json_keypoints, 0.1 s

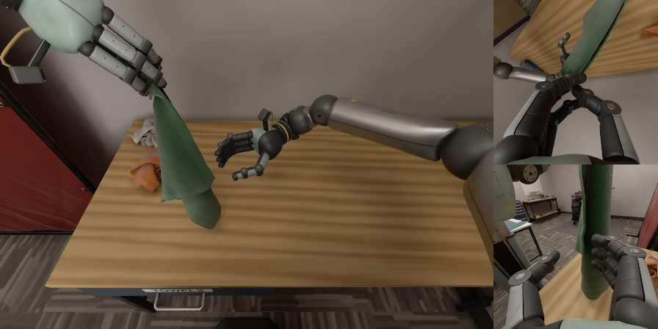R 477 41 1046, -59 80 -12, 80 59 -1, 50, tips 0 -35 145, 23 33 147, 0 33 147, -23 33 147. L 465 154 1273, 24 -55 -80, 64 71 -30, 0, tips 0 2 142, 23 6 142, 0 -15 150, -23 8 141. Base. Head 0 49. Camera 133 1 1443, 66 0 -75, 0 -100 0
{"right": {"points": [548.3, -54.8, 1060.1, 449.1, 20.1, 1046.2, 505.4, 61.7, 1045.3], "thumb": [0.0, -34.8, 144.7], "index": [23.0, 32.9, 146.5], "middle": [0.0, 32.9, 146.8], "ring": [-23.0, 33.0, 146.8]}, "left": {"points": [435.7, 220.7, 1368.1, 471.2, 161.4, 1269.5, 458.5, 147.1, 1275.5], "thumb": [0.0, 2.4, 142.5], "index": [23.0, 6.2, 141.8], "middle": [0.0, -14.6, 150.2], "ring": [-23.0, 8.4, 141.3]}, "base": [0.0, 0.0, 0.000], "head": [0.001, 0.850]}

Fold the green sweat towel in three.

{"right": {"points": [540.6, -41.6, 1055.9, 441.4, 33.2, 1042.0, 497.8, 75.0, 1041.2], "thumb": [0.0, -35.4, 144.6], "index": [23.0, 32.8, 146.2], "middle": [0.0, 32.8, 146.5], "ring": [-23.0, 32.9, 146.5]}, "left": {"points": [435.6, 220.9, 1368.3, 471.1, 161.6, 1269.7, 458.4, 147.4, 1275.7], "thumb": [0.0, -13.1, 133.0], "index": [23.0, 7.3, 141.1], "middle": [0.0, 8.4, 140.6], "ring": [-23.0, 8.7, 141.1]}, "base": [-0.1, 0.0, 0.000], "head": [0.001, 0.852]}
